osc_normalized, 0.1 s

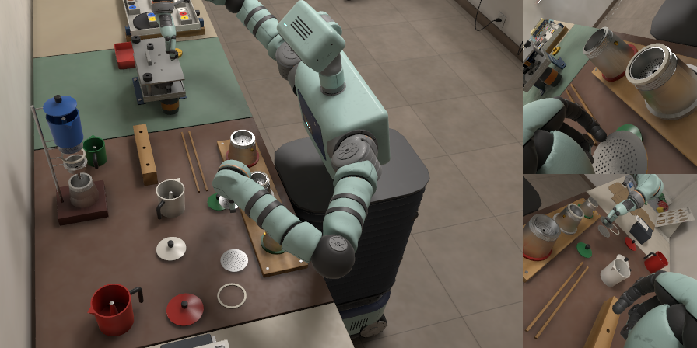R 468 -334 257, 0 0 -100, 10 100 0, 40, tips 13 4 97, 13 75 97, 6 37 62. L 409 152 102, 0 0 -100, 10 99 0, 34, tips 12 -8 93, 13 -71 94, 5 -38 53. Base. Camera 655 1101 1177, -23 -67 -70, -96 28 4

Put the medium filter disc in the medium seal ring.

[0.000, 0.000, 0.000, 0.000, 0.000, 0.000, 0.03, 0.000, 0.000, 0.000, 0.000, 0.000, 0.000, 0.000, 0.000, 0.000, -0.095, -0.076, 0.037, -0.005, -0.004, -0.121, 0.55, 0.000, 0.000, 0.000, 0.000, 0.000, 0.000, 0.000, 0.000, 0.000, 0.000, 0.000, 0.000]
